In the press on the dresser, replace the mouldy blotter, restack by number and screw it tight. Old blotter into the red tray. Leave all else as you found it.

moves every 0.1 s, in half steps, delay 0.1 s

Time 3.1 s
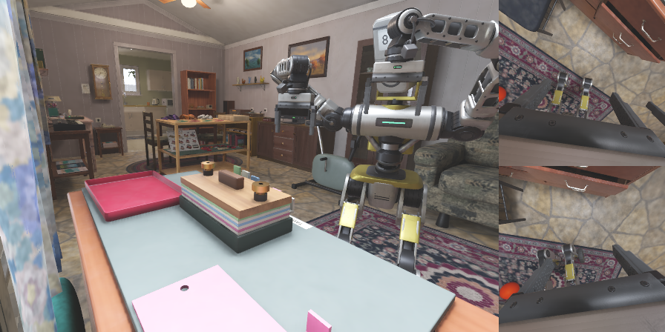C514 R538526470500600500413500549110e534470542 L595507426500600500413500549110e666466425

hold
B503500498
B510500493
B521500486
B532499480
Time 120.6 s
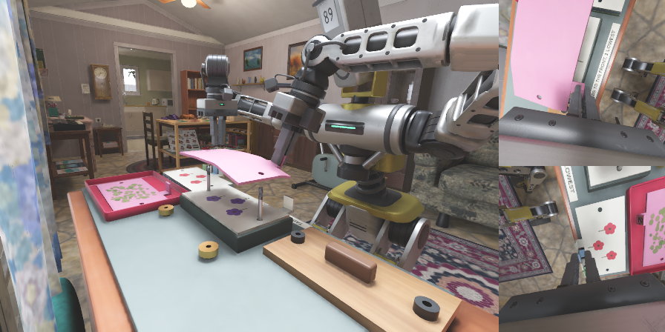C514 R477532441500600500421500438012e476500510 L515532380467594502573525564004e587482331

hold
hold
L501504498498500496500
L501508498493500492500
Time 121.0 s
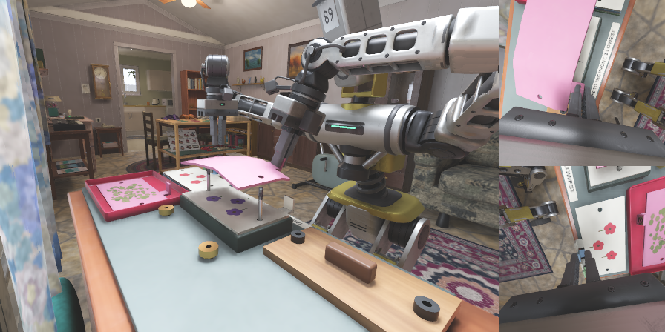C514 R477532441500600500421500438012e476500510 L515533381467594502573525564004e587482331

L501512498488502486500
L501516498487502482500
L501516498487500482500
L501512498488500486500
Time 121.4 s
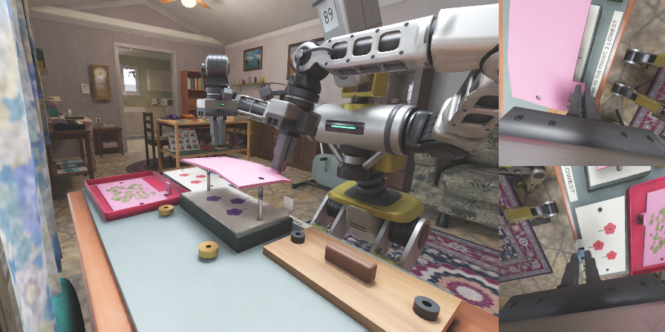C514 R477532441500600500421500438012e476500510 L515535380476597495576522561004e581481334

L500512500493500492500
L500516500
L500518500
L500514500
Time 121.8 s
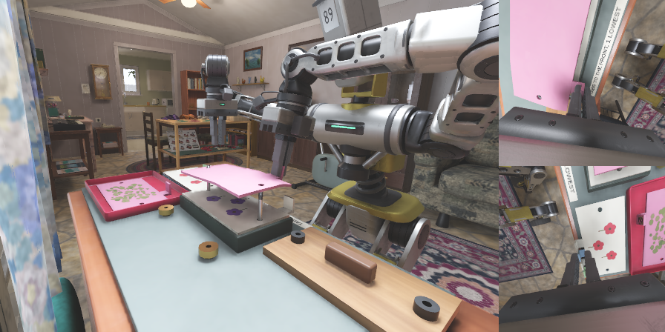C514 R477532441500600500421500438012e476500510 L515538380483598490577520560004e577480337

L500508500
hold
hold
hold
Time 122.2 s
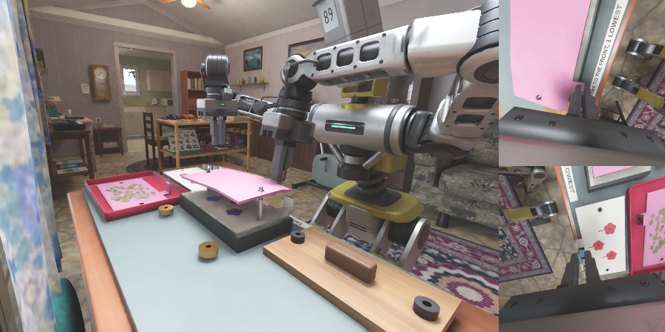C514 R477532441500600500421500438012e476500510 L515540380483598490577520560004e577481336

L500510500501500498500
L500520500501500496500
L500528500501500496500e490506502
L500532500501500496500e490506502
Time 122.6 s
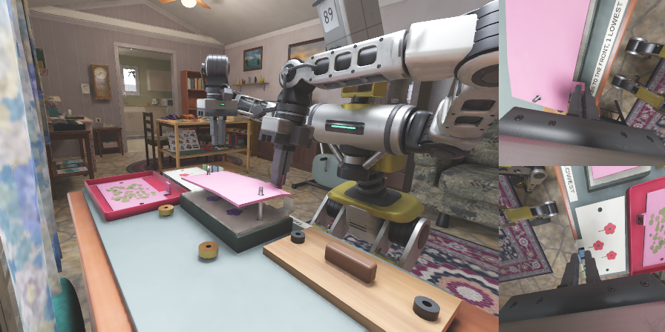C514 R477532441500600500421500438012e476500510 L515543380485598490578518560004e576482336

L500530500502500494500
L500526500503500493500
L500520500507500488500
L502514501513500484500
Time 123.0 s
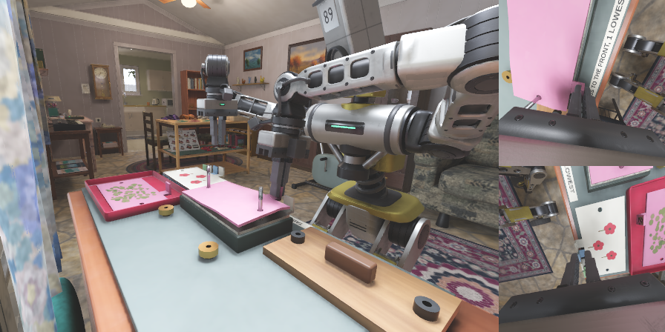C514 R477532441500600500421500438012e476499510 L515549380490599493578512561004e574485336

L500508500513500484500
L500504500509500489500
hold
L500500500501500498510
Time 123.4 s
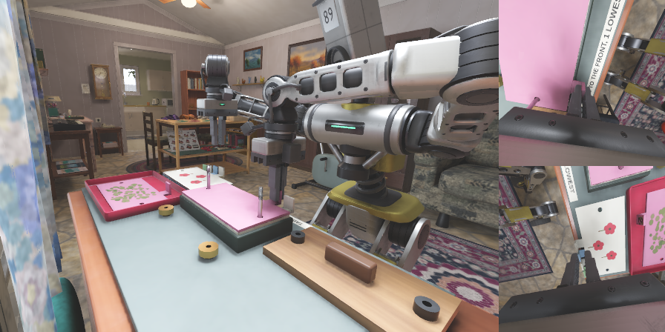C514 R477532441500600500421500438012e476499510 L515551380500600500579500561004e572488336

L500500500500500500508
hold
hold
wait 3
R504508511 L498486499
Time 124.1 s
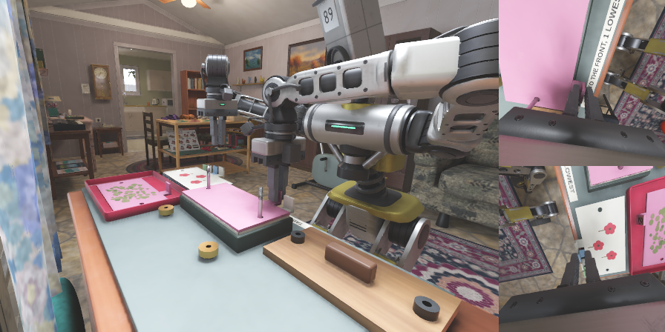C514 R477532441500600500421500438012e476499510 L515551380500600500579500561012e572489336

R508520522 L500468500
R510546523 L504442498
R509568518500502500500 L510426490e522466505
R505564509 L529430470
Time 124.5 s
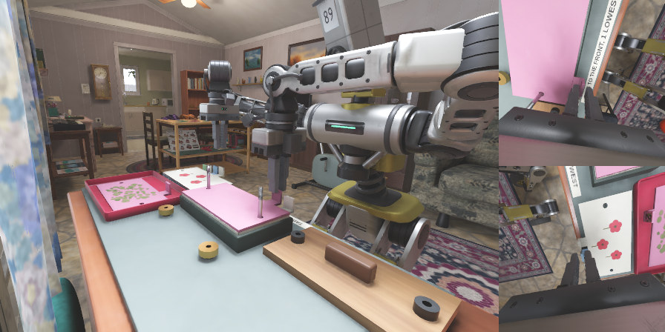C514 R478537444500600500421500438012e477502514 L515544380500600500579500561012e573486336

R502542504 L550448453
R500520500 L566472440
L573490435e586510464
L574498434e590514467
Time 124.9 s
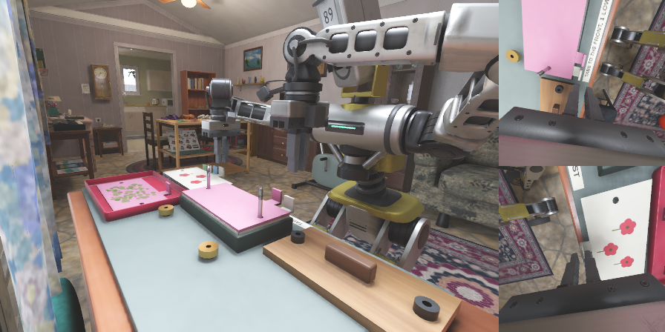C514 R479547446500600500421500439012e478506516 L525533371500600500579500561012e586483331

L574500434e587522472
L570500435e584526478
L563500440e577526485
L548500456e556520491
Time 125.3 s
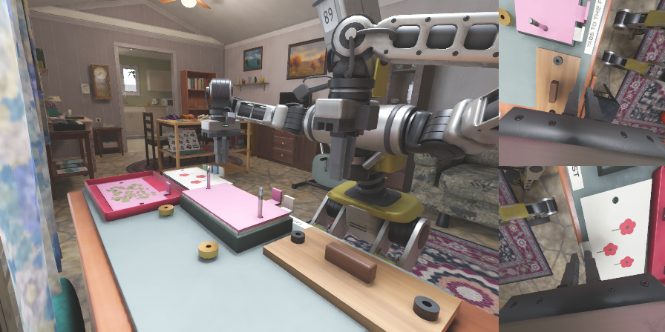C514 R479547446500600500421500439012e478506516 L541532356500600500579500561012e606487325

L530498473
L514500486
L504500495
hold
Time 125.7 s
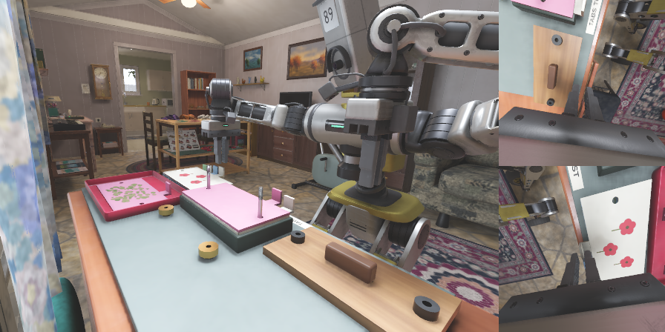C514 R479547446500600500421500439012e478506517 L548532349500600500579500561012e615491323

hold
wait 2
R498500499
hold
hold
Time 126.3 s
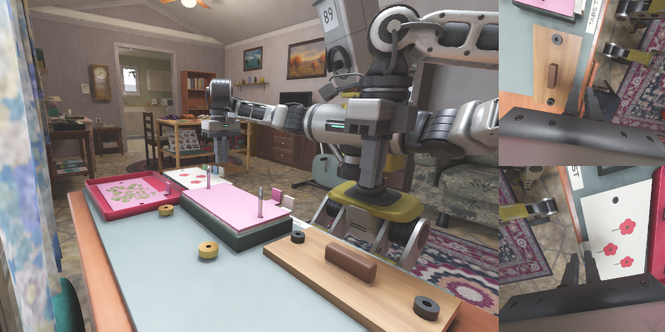C514 R478547446500600500421500439012e478506516 L548532349500600500579500561012e614491323

hold
R499512502
R500524503
R502530501
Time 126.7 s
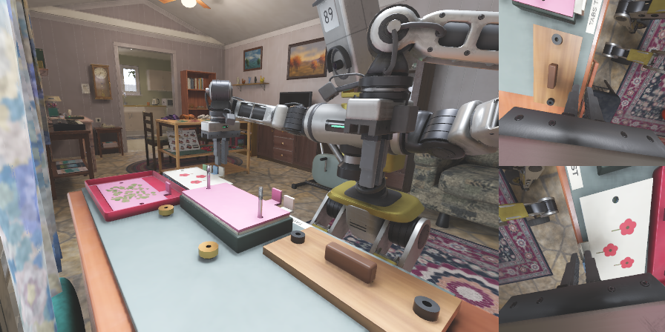C514 R478549446500600500421500439012e478507517 L548532349500600500579500561012e614491323

R500530500
R500528500
R500522500
R500512500
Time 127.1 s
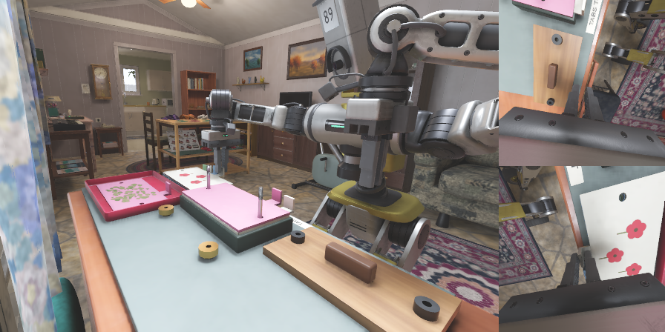C514 R478555446500600500421500439012e478509517 L548532349500600500579500561012e614491323

hold
hold
R500500500500500500488
hold
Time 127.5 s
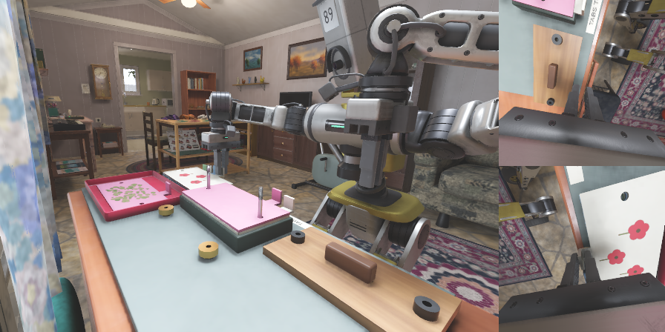C514 R478556446500600500421500439007e478509517 L548532349500600500579500561012e614491323

hold
hold
R500496500497500503500
R500486500494500508500
R500466500490500512500
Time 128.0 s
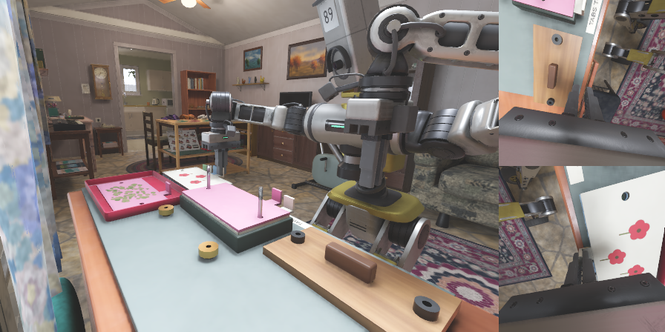C514 R478556446499600499421499439004e478509518 L548532349500600500579500561012e614491323

R500446500489500514500
R500422500492500509500
R503406497e498462486
R513412474e487452462
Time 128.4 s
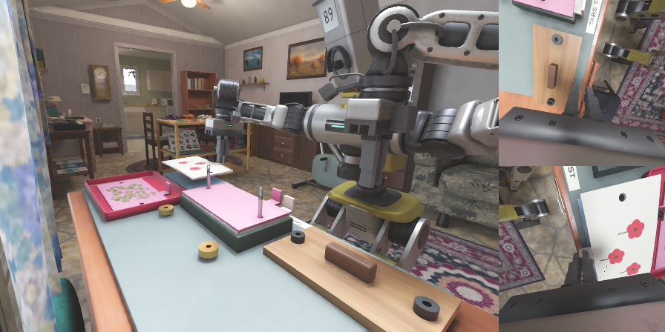C514 R478544446490599492421487440004e480507520 L548532349500600500579500561012e614491323

R527430450e479452437
R538462428
R547488412
R551500408
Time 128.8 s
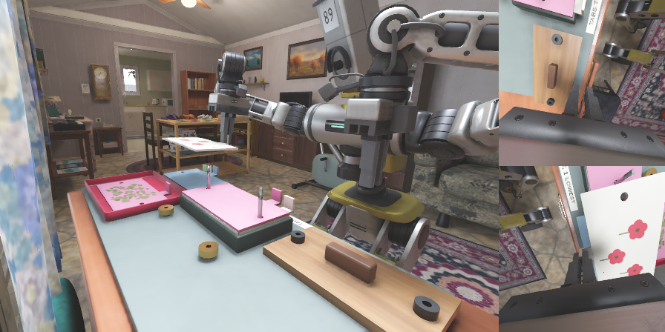C514 R483529436490599493421488440004e476497507 L548532349500600500579500561012e614491323

R551502405
R551500405e500468398
R551500405
R551500408
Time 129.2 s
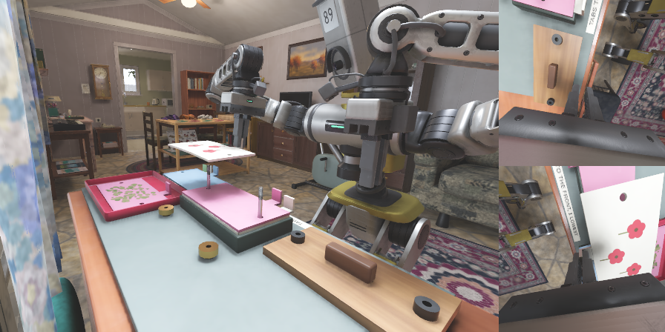C514 R495529415490599493421488439004e473490484 L548532349500600500579500561012e614491323

R550502409
R545500415
R539502426e529486426
R529508449
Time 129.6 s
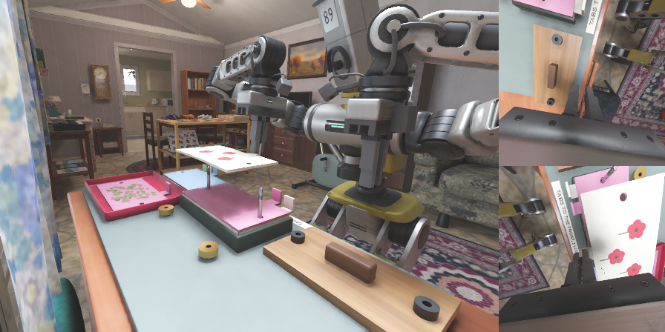C514 R505529395490599493421488440004e477486462 L548532349500600500579500561012e614491323

R517514470
R506520487
R501520496
R502512501
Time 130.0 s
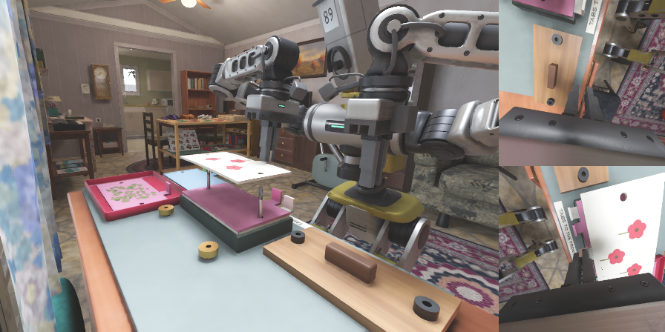C514 R509532387490599493421488440004e480486454 L548532349500600500579500561012e614491323

hold
hold
hold
R500508500
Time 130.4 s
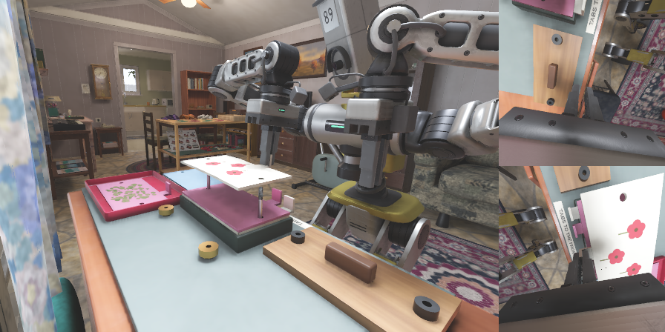C514 R510534387490599492421488440004e480486454 L548532349500600500579500561012e614491323

R500514500499500502500
R500516500
R499516502
R499516502
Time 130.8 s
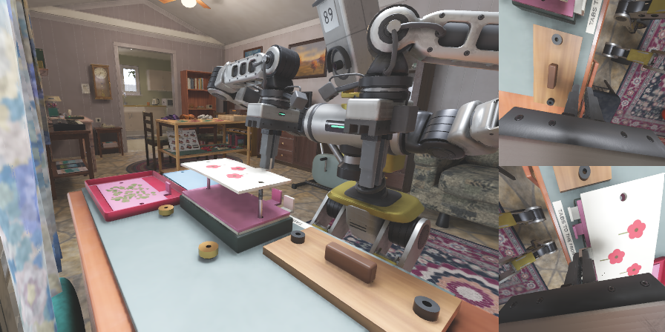C514 R510536387490599492421487440004e480487454 L548532349500600500579500561012e614491323

R500514500
R500508500
R500504500
hold
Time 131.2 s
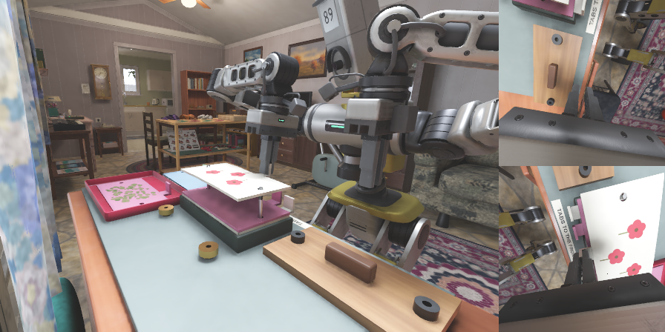C514 R509539387490599492421487440004e479489454 L548532349500600500579500561012e614491323

hold
R500510500
R500520500
R500526500
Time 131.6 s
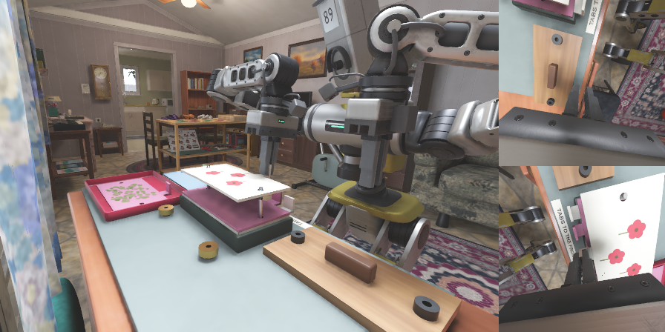C514 R509540387490599492421487440004e479489454 L548532349500600500579500561012e614491323

R500528500
R500530500
R500528500503500497500
R500520500508500491500
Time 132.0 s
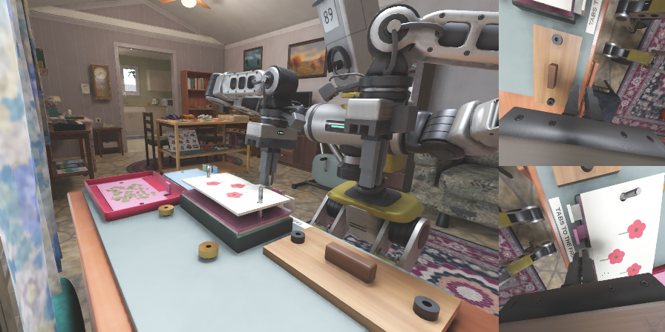C514 R509546387490599492421487440004e478492454 L548532349500600500579500561012e614491323

R500512500511498486500
R498506499510498488500
R500504500508500491500e501502496
hold
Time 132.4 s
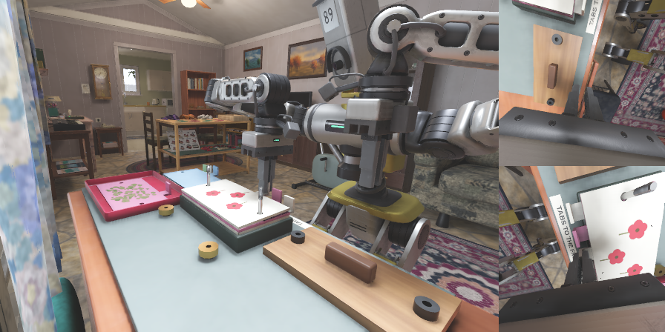C514 R509549387498600499421498438004e477496452 L548532349500600500579500561012e614491323

R500500500500500500510
R500502500500500500508
hold
hold
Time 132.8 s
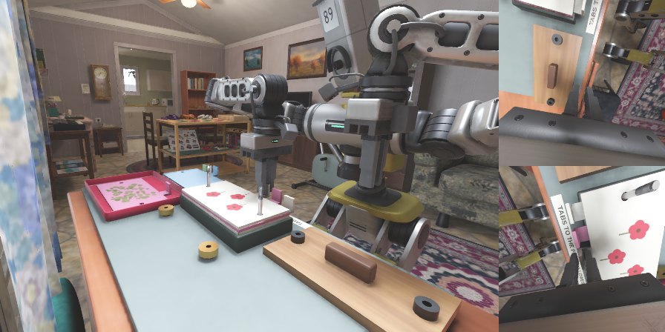C514 R509550387500600500421500439013e477496452 L548532349500600500579500561012e614491323

hold
hold
R500484500
R500464500
R497438507
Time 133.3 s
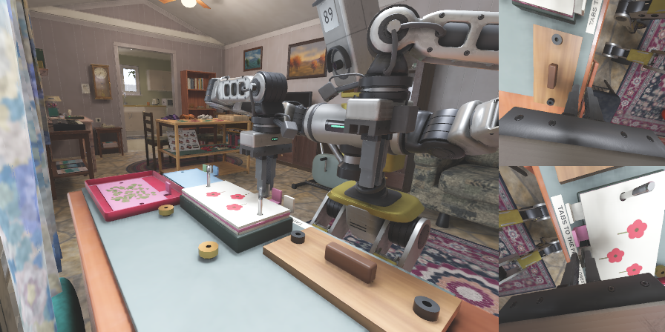C514 R509547387500600500421500439012e478495452 L548532349500600500579500561012e614491323

R488422521
R471436549
R458464574e477488579
R450486588e475500595
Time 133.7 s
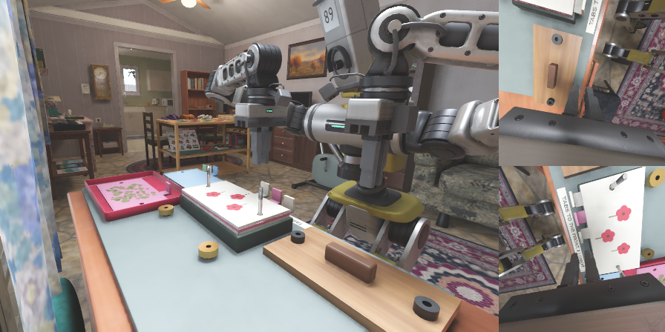C514 R505534395500600500421500439012e477490458 L548532349500600500579500561012e614491323

R447498591e477514599
R446500593e483520601
R449500592e491520601
R449500592e498522601
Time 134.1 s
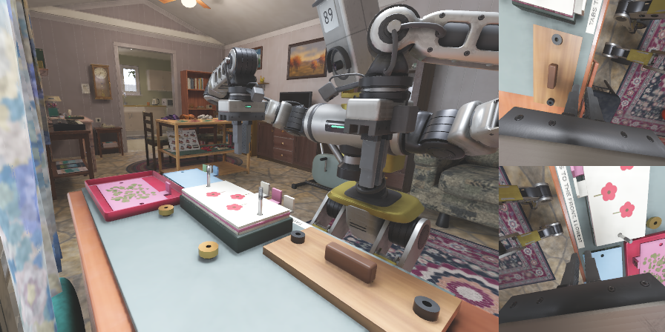C514 R494533415500600500421500439012e472492480 L548532349500600500579500561012e614491323

R447500591e505524599
R447500591e513524595
R447502591
R449508590
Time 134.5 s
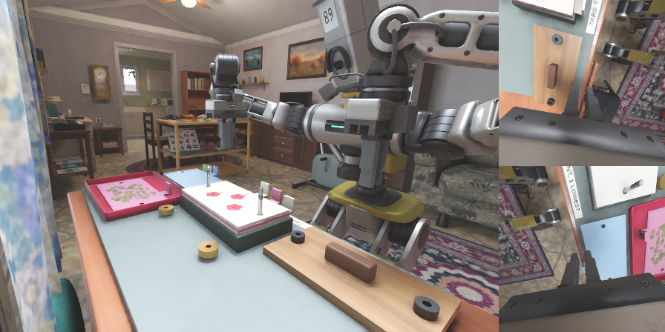C514 R483533436500600500421500439012e474497502 L548532349500600500579500561012e614491323

R452520585
R464548564
R477570538
R489564517
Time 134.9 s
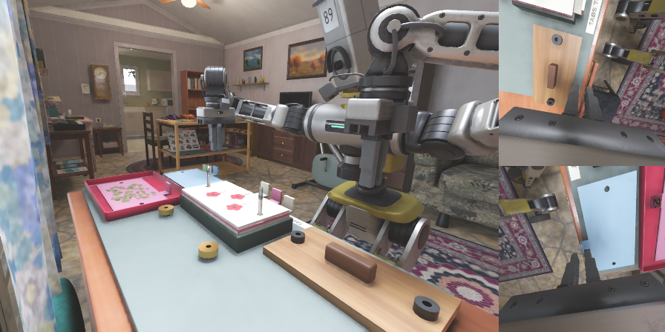C514 R474540452500600500421500439012e480505519 L548532349500600500579500561012e614491323

R498544506
R500522500
hold
hold
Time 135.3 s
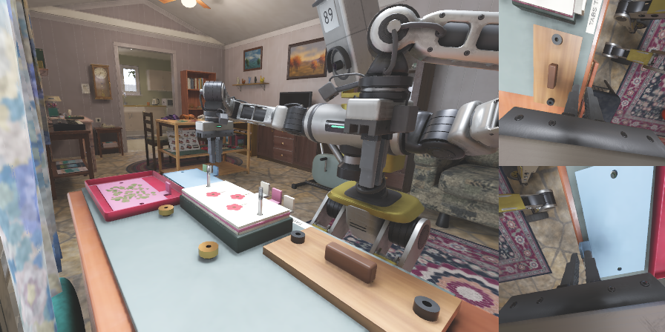C514 R473549453500600500421500439012e481509523 L548532349500600500579500561012e614491323

R500500500
R500502500
R500512500
R502522501
R502528501
R500530500
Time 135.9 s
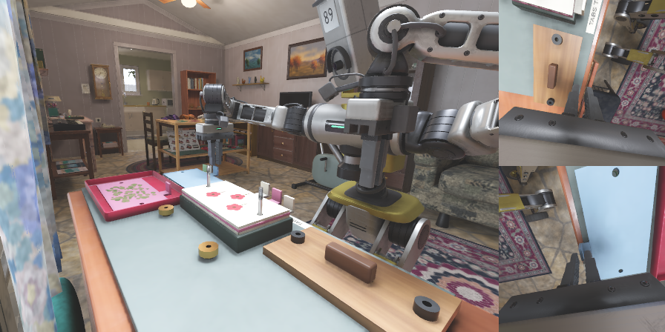C514 R473551453500600500421500439012e481510523 L548532349500600500579500561012e614491323

R500528500
R500522500
R500512500
hold
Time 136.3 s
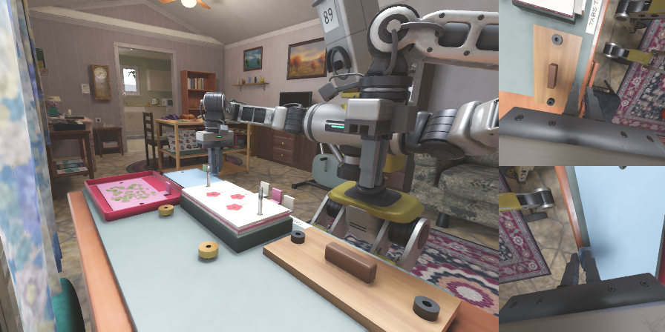C514 R473557453500600500421500439012e482512524 L548532349500600500579500561012e614491323

hold
R500500500500500500488
hold
hold
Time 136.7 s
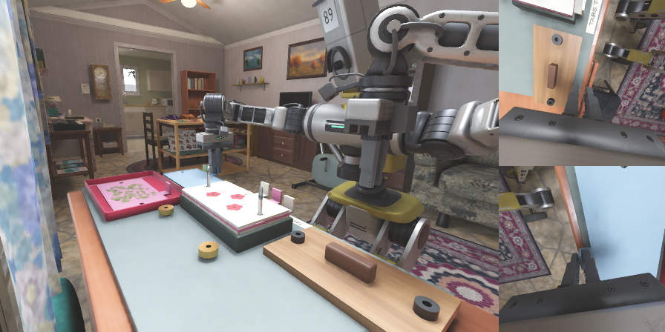C514 R473557453500600500421500439004e482512524 L548532349500600500579500561012e614491323

hold
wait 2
R500498500496500505500
R500494500492500509500
R500486500486500517500
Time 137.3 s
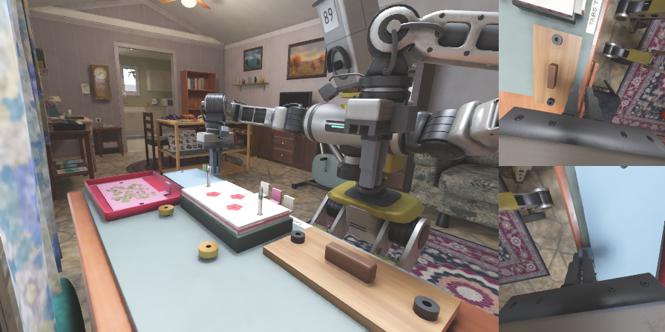C514 R473557453497600498421497439004e482512525 L548532349500600500579500561012e614491323

R498480499482500522500
R500462500484500520500
R500442500487500516500
R500420500494500508500
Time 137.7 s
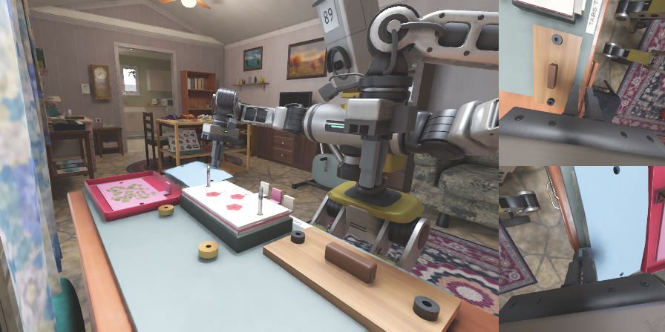C514 R473550453483598487423479440004e487512530 L548532349500600500579500561012e614491323

R502408494e487472484
R514418470
R529440444500500500500
R541470423
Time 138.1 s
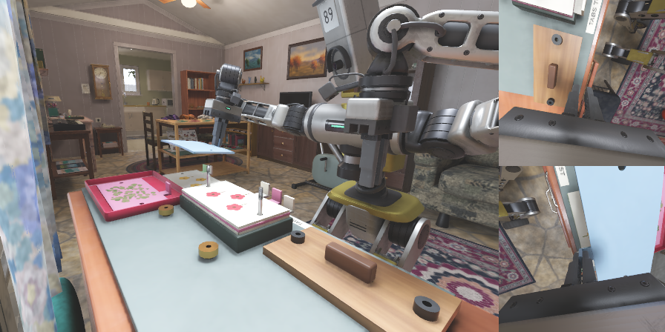C514 R475533449481597485423476440004e484506526 L548532349500600500579500561012e614491323

R547492412
R550500406e468458405
R550500406e478458400
R551500408e484464395
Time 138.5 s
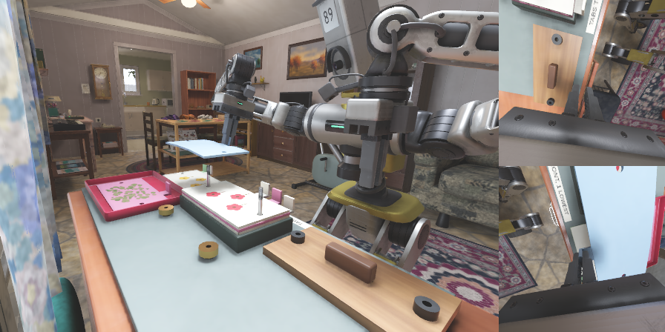C514 R485530429481597486423476440004e475497506 L548532349500600500579500561012e614491323

R551502408e493468394
R551502408
R548500408
R544500417
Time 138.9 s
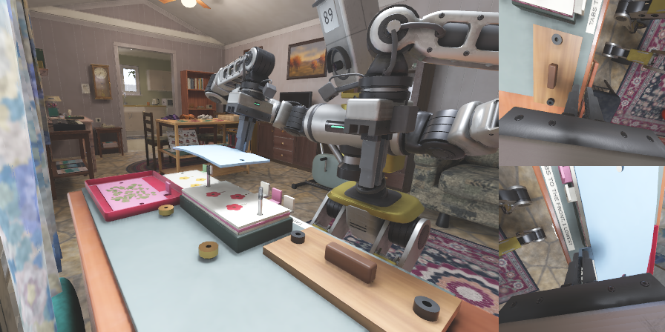C514 R496530409481597485423476440004e473490483 L548532349500600500579500561012e614491323

R538500430
R526506452
R515514471
R506520487
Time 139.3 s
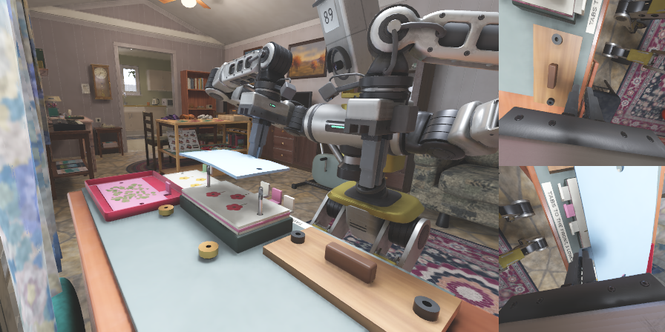C514 R503531395481597485423476440004e476487465 L548532349500600500579500561012e614491323

R503522497
Re500500500
R500504500
R500500500
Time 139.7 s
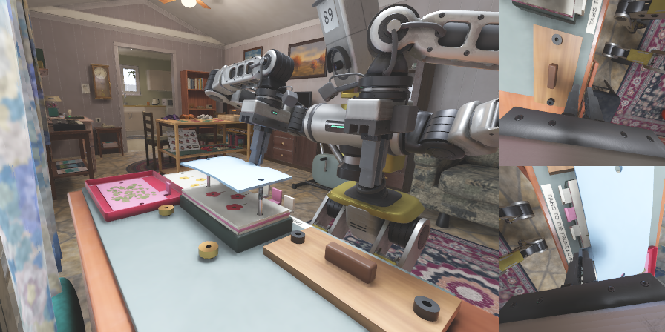C514 R504535394481597485423476441004e476489463 L548532349500600500579500561012e614491323

hold
hold
R500504500499500502500
R500508500497500503500
